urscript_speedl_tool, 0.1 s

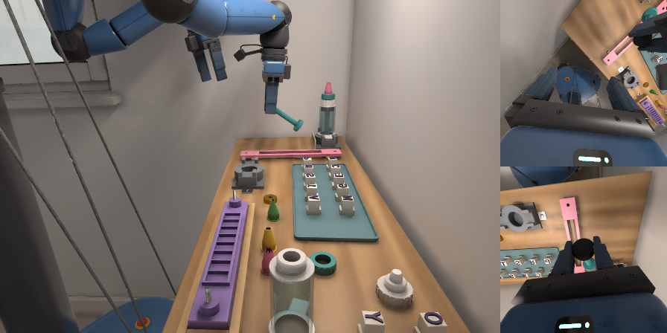R 47 177 875, -8 100 0, -1 0 100, 37. L -108 94 940, 19 98 0, 52 -10 -85, 94. Base. Camera 312, -2 37 93, 100 5 0

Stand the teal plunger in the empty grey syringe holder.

speedl(in_tool([0.013, -0.019, -0.008, 0.05, -0.23, -0.66]), a=5) # right
rq_move(172) # right
speedl(in_tool([0.000, 0.000, 0.000, 0.00, 0.00, 0.00]), a=5) # left
rq_move(0) # left
set_base([0.000, 0.000, 0.00])
